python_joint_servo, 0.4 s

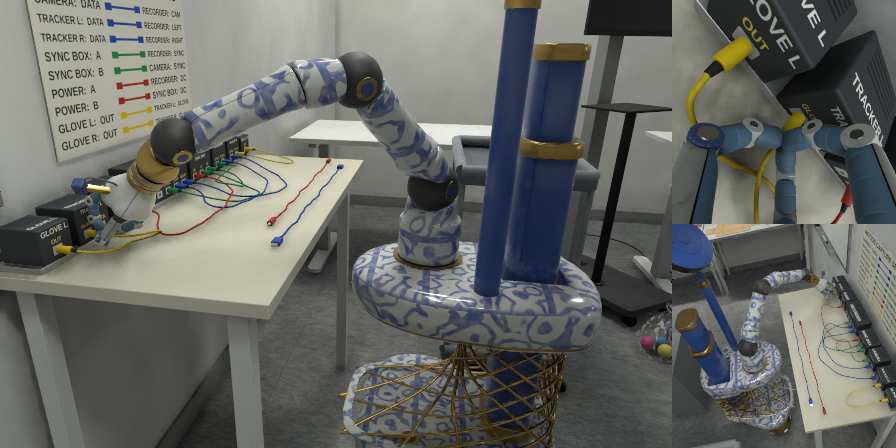R joints -55 40 -24 75 -27 38 124, 649 342 831, 70 -7 -71, 26 -90 34, 1, tips 0 -9 133, 5 3 131, -8 6 134. Torso joints 301. Base. Camera 74 1070 1156, 18 -92 -35, -98 -19 1
arm.servo_j([-0.964, 0.696, -0.412, 1.313, -0.463, 0.655, 2.170])
arm.gripper.move(0.001)
arm.move_thumb(0.000, -0.009, 0.133)
arm.move_index(0.005, 0.003, 0.131)
arm.move_middle(-0.008, 0.006, 0.134)
torso.move(0.301)
base.move(0.000, 0.000, 0.000)

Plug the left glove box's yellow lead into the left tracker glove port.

arm.servo_j([-0.981, 0.684, -0.424, 1.338, -0.471, 0.648, 2.185])
arm.gripper.move(0.000)
arm.move_thumb(0.000, 0.000, 0.128)
arm.move_index(-0.001, 0.000, 0.126)
arm.move_middle(0.003, -0.002, 0.126)
base.move(0.000, 0.000, -0.001)
